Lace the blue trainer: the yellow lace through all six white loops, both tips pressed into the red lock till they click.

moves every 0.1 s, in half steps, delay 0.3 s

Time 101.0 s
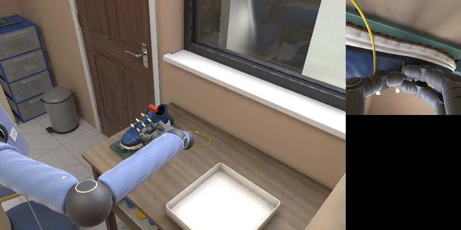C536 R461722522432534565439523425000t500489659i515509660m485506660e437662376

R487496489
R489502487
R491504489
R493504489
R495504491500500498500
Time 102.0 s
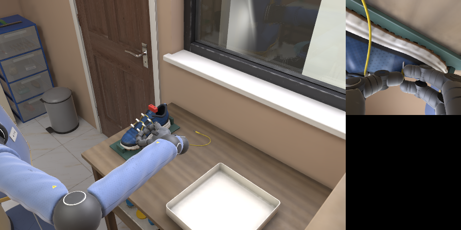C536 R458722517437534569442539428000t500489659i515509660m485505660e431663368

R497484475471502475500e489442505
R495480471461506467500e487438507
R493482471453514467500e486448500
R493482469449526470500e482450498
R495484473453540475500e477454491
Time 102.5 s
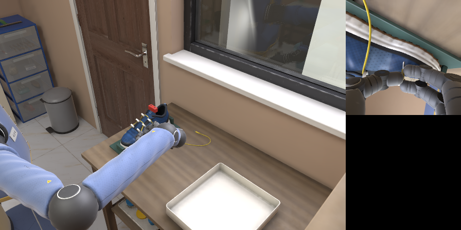C536 R459721514443551564445535424000t500489659i515509660m485505660e430657368

R497488473458548479500
R498494464460552481500
R504504450461550486500
R511516435464542494500
R517524423468534500500e492478503
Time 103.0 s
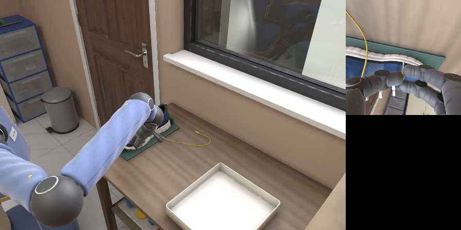C536 R459719505477584549427519434000t500489659i515509660m485505660e424645365

R517528419468528502500e491468507
R517526419468528500500e495470509
R517526419468528500500e501482510
R517528417470526499500e501492506
R518530415474524497500e498500500
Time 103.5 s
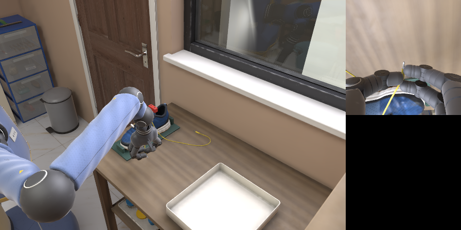C536 R464725485494596526409505459000t500489659i515509660m485505660e420639364

R516530415478520498500e493510487
R512528415484514498500e487522474
R512528415490510499500e480526466
R512528415492506499500e472518461
R509524420494504499500e472514465
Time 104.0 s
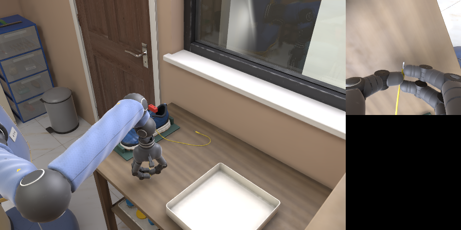C536 R469733462499600505402500479000t500489659i515509660m485505660e419637363

R507516438e475512471
R505508458e482508480
R500502482
hold
R498498502
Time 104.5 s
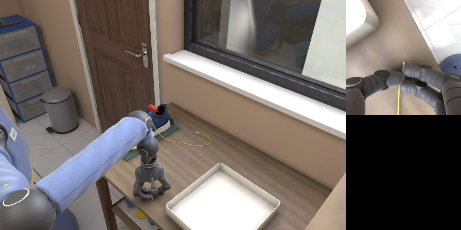C536 R472740441499600501401499484000t500489659i515509660m485505660e411642353

hold
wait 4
Rt500511493i500490495m500493495
Rt500504496i500498497m500501498
Rt500494500i500507499m500511500
Rt500490501i500510499m500514500
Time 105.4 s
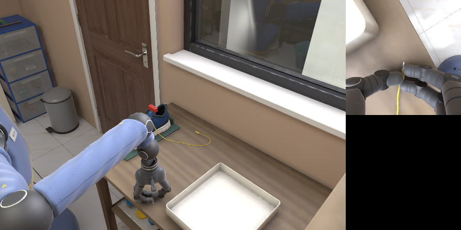C536 R472740440499600500401499484000t500489659i515509660m485505660e410642352

Rt500489502i500511501m500513501
Rt500494500i500506501m500507500
hold
hold
hold
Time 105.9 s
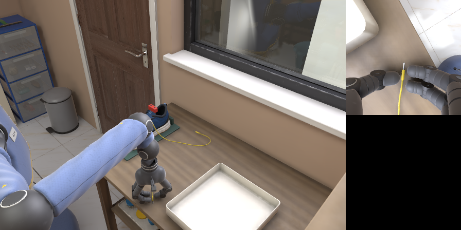C536 R472740440499600500401499484014t500480659i515517660m485517660e410642352

hold
hold
hold
hold
R506466521498522498500
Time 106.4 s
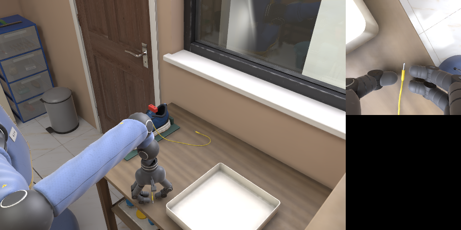C536 R472740440499600500401499484019t500478658i515519660m485520660e410642352

R515440544498544498500e518454538
R521440561500556500500e526446553
R527458567500564500500e532458556
R529468568500568498500e534468558
R529470566500568498500e532472556
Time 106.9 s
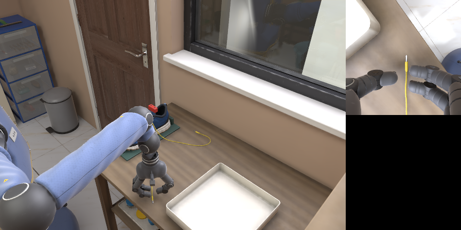C536 R474734444500600500400500500019t500478658i515519660m485520660e412637356

R529472564502566498500e532478556
R533478562502568498500e532484554
R536484560502568498500e532490554
R536488558502568496500e532492554
R538492555502568496500e532496554
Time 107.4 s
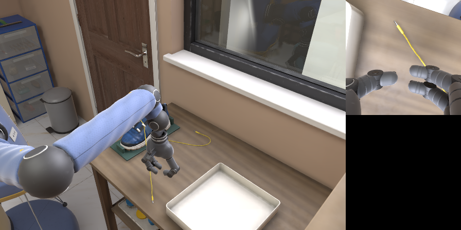C536 R482725462501600499419501558019t500478658i515519660m485520660e421626373

R540496553502568498500e532496556
R542496553502568498500e523482563
R542496553502568496500e521482563
R540496553502568496500e526498557
R541498551502566496500e530510554
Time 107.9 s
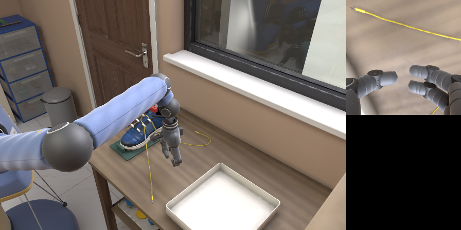C536 R493723478501600500471501596019t500478658i515519660m485520660e429622390

R543498551502566496500e532516554
R543498551502568496500e530516556
R543498551504568498500e530518558
R540498553504566496500e523504563
R542500553502568496500e518496570
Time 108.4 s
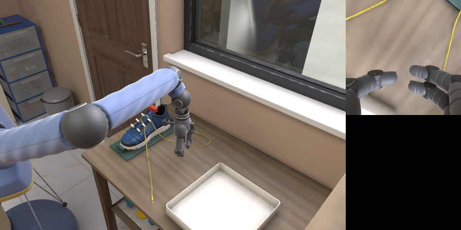C536 R506724492503600499534500594019t500478658i515519660m485520660e436620407

R546500555502568496500e522508575
R556506559504566496500e530528578
R568516562504564496500e533540586
R576526561504556496500e535548599
R576534557502544496500e533554600
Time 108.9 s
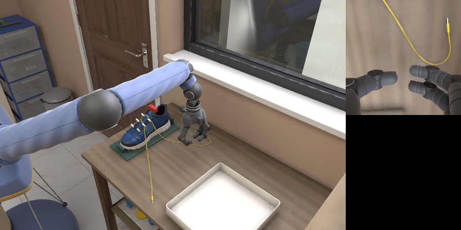C536 R518724507504600499584497554019t500478658i515519660m485520660e442621426

R563530545502530496500e526550587
R545520531500518496500
R523508515500510496500
hold
hold
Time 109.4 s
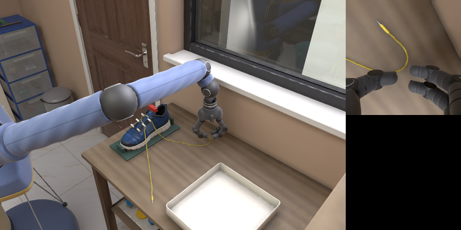C536 R538733522504600500599496509019t500478658i515519660m485520660e450632451

hold
R492508503502512504500
R483520504503526508500
R483522504501526506500
R488512501500520504500
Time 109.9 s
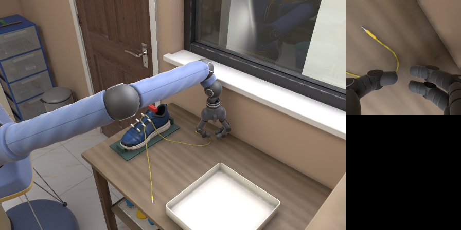C536 R541734524506600500600494505019t500478658i515519660m485520660e451634454

R492502503
R496498504500502502500
hold
R498498500
hold
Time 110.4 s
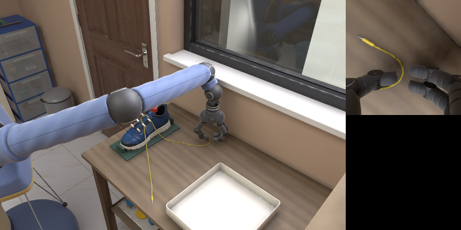C536 R538738525501600500599499486019t500478658i515519660m485520660e452638455

hold
R496498500
R496500500
R496502500502498500500
R496504500
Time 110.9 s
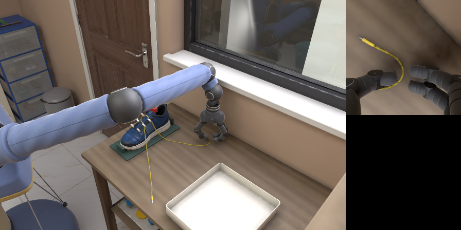C536 R538739525500600500599500486019t500478658i515519660m485520660e452639456

R496504500500498498500
R496504502
R496504502
R498504500
R498504500
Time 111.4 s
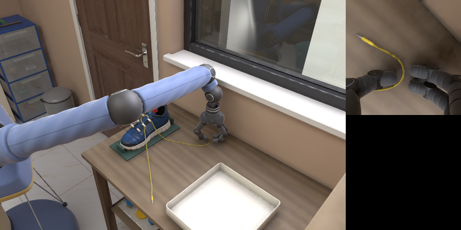C536 R538740525500600501599500488019t500478658i515519660m485520660e453639454

R498502500
R498502500
R498496500
hold
hold
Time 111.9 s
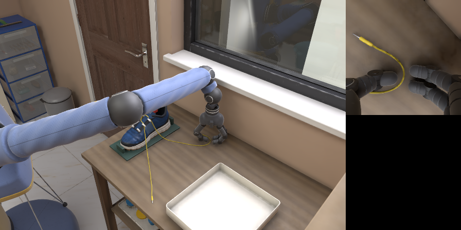C536 R538742525500600501599500488019t500479658i515519660m485520660e453640453

hold
hold
hold
Rt500506500i500495500m500496500
hold
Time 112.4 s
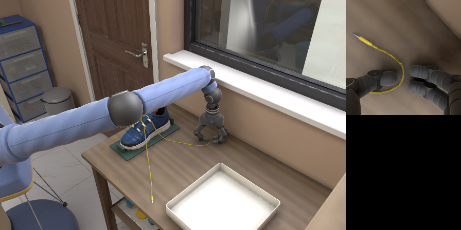C536 R538742525500600501599500488019t500478658i515519660m485520660e453640453

Ri500495500m500496500
Rt500503500i500495500m500496500
Rt500503500i500495500m500496500
Rt500503500i500495500m500496500
Rt500503500i500495500m500496500
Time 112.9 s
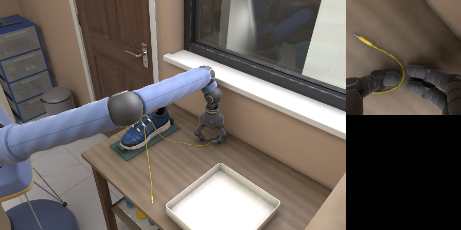C536 R538742525501600501599500488009t500484658i515515660m485516660e453640453

Rt500504500i500496500m500496500
R496498502t500504500i500497500m500496500
Rt500501500i500499500m500499500
R498500500t500501499i500498499m500499500
Rt500504498i500495498m500497499
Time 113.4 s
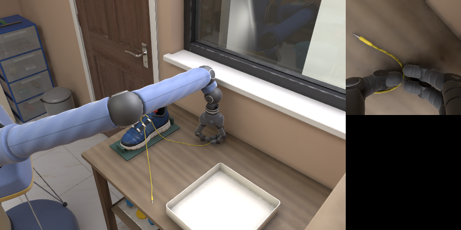C536 R538742525501600501599500488000t500488659i515508660m485511660e453640453

Rt500506496i500494497m500495497
hold
Rt500505497i500495498m500496498
hold
Rm500497499
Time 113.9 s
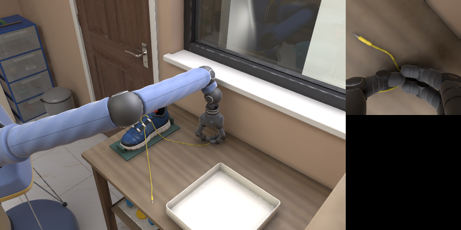C536 R538742525501600501599500488000t500492657i515505659m485507659e453641453

R496494502
R494488501i500495498
R492478503t500505497m500497499
R489464505
R483450506500498500500e489468513
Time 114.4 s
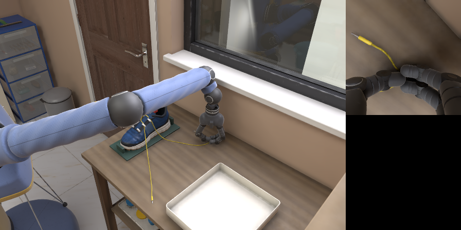C536 R538742525500600501599500488000t500492657i515504659m485506658e453640453

R473436507502494502500t500506497e479450506
R461424506504490500500i500495497m500497498e481450490
R451418503504482500500e481456472
R444416500506478501500i500494497m500496498e472442465
R438416497508476501500e464432458
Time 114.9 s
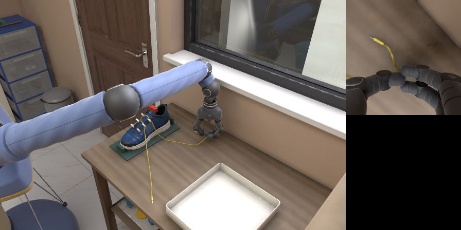C536 R534732526500600501600500490000t500492658i515504659m485505659e450632452

R434416495508474499500e464442448
R433420488507474495500
R432424482507474493500
R430426478505474489500
R428426476506476487500e459466417
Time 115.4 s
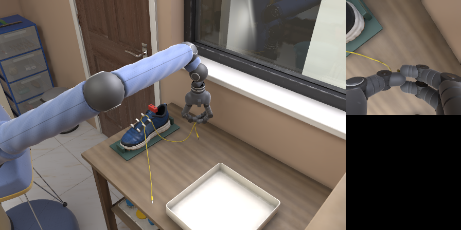C536 R519710526501600507599499510000t500493658i515504659m485506659e441614439

R426428476506476485500e455468418
R426428480504474484500
R427436490502472484500
R431444504502470484500
R435454519502468484500
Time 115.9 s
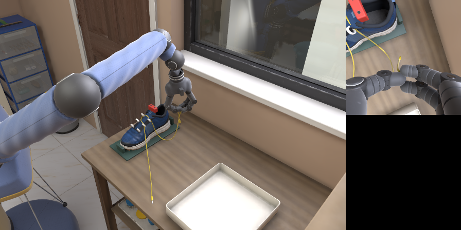C536 R501690520511598514593485533000t500493658i515504660m485506659e429604416

R438464529500468486500e478484479
R443474538500468486500e483484492
R447478544500466486500e488486499
R448482547498466486500
R450482547498468486500
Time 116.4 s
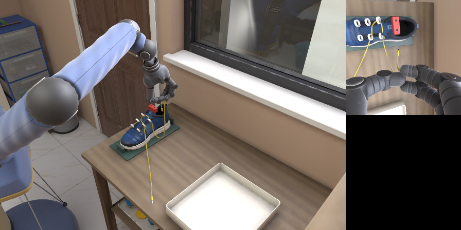C536 R483676521522595520576470557000t500493658i515504660m485506659e420598403

R450484547498468486500
R450488547498466486500e505504509
R452494547496466485500e507502511
R455498545495468487500e502496514
R452498547495466487500e500492516
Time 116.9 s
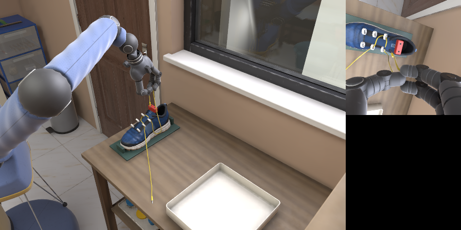C536 R470672534528592526550463578000t500493658i515503660m485506659e416594405

R455502545495466487500e500492518
R457506545493468489500
R457508545493466489500
R454508547493466487500
R457508543493466487500e501494524
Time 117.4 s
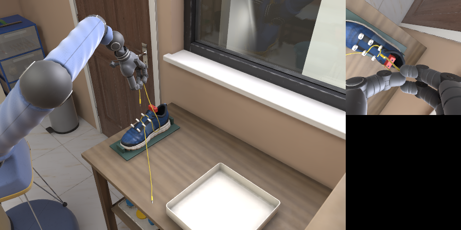C536 R458672546531590531518462591000t500493658i515503659m485506659e416591411

R457510545493466487500e499492526
R457510545493466487500e501492526
R455508545493468487500e503492528
R457508543493468487500e503492528
R457510545493468487500e501492530
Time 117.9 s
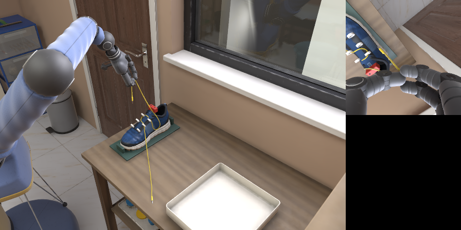C536 R446675559531589535484469594000t500493658i515503659m485505659e416588420

R454510547493466487500e500494534
R454512547494466485500e500494534
R452512547496468485500e502494536
R452514549495468487500e502494540
R452514551493466487500
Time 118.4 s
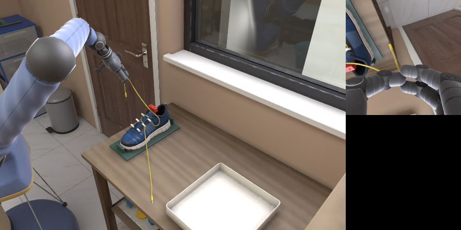C536 R435678571530587538452479585000t500493658i515503659m485505659e415584430

R450516551494466485500
R448516551496468485500
R448516553496468485500e494492552
R452516547495470487500e490492549
R471508529497482492500e499500526
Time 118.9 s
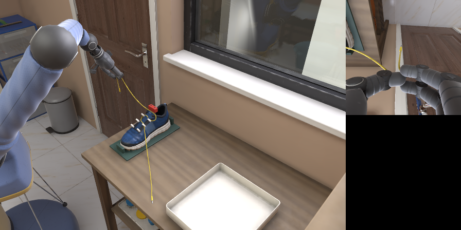C536 R422682585529586543426492567000t500493658i515503659m485505659e414581443

hold
hold
hold
hold
R475506525499486494500
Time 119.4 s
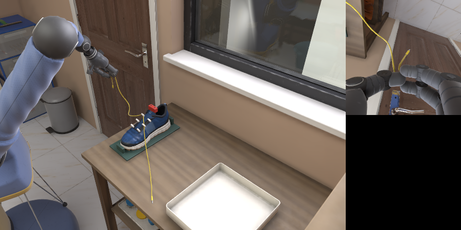C536 R413686594528585545414502550000t500493658i515503659m485505659e412579453

R455514545495472487500
R448518554494468483500e485492561
R448518554494468483500e481490560
R450516549496470483500
R457514543498474486500
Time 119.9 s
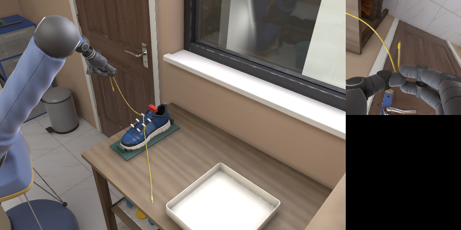C536 R409688599527584547409506541000t500493658i515503659m485505659e412579458

R466512534497478490500
R473508527497482492500
R480506520499488494500e492498521
R485502512500494496500e492498513
R491500507500496498500
